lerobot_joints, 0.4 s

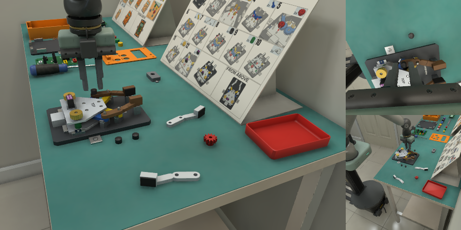R joints -14 33 16 98 -11 50 -46, 518 234 63, 0 0 -100, 99 -16 0, 21. Torso joints 489. Camera 410 -401 363, 38 77 -52, 90 -43 3
{"j1.pos": -14.1, "j2.pos": 33.1, "j3.pos": 16.2, "j4.pos": 98.2, "j5.pos": -11.4, "j6.pos": 50.4, "j7.pos": -45.9, "grip.pos": 19, "t1.pos": 489.3}

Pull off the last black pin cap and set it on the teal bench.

{"j1.pos": -14.3, "j2.pos": 34.2, "j3.pos": 15.9, "j4.pos": 98.8, "j5.pos": -11.9, "j6.pos": 48.9, "j7.pos": -45.5, "grip.pos": 19, "t1.pos": 489.3}
